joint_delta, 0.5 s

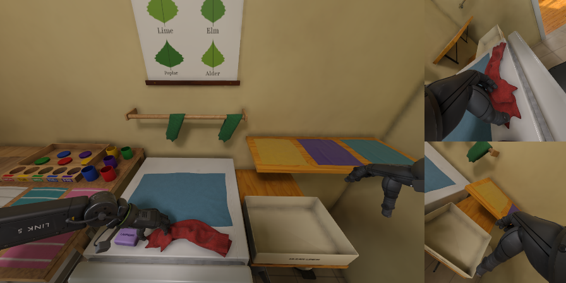R joints 34 126 -29 131 103 -44 27, 375 -386 370, 0 0 -100, 100 0 0, 81, tips 13 -10 103, 18 89 104, 3 90 105, -11 90 102, -24 88 86. L joints 102 72 -126 126 -84 33 151, 383 193 150, 0 0 -100, -31 95 0, 55, tips 13 -5 104, 18 -73 106, 3 -74 105, -11 -74 102, -22 -73 92. Torso joints 715. Base. Head 0 32. Camera 142 0 668, 85 0 -53, 0 -100 0

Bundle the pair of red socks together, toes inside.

L474489497488511485450502t500501500i500498500m500500500r500499500l500497499 B500500500
